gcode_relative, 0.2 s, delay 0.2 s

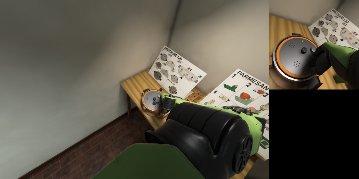R 283 -434 83, 0 -1 -100, 63 -77 1, 33, tips 14 22 124, 23 70 125, 6 70 125, -10 41 61. Base. Head -37 54. Camera 107 -44 784, 46 -35 -81, -61 -80 0

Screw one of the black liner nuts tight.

G91 G1 X-0.2 Y0.0 Z-1.0 A0.3 B0.4 C20.9 S32.5
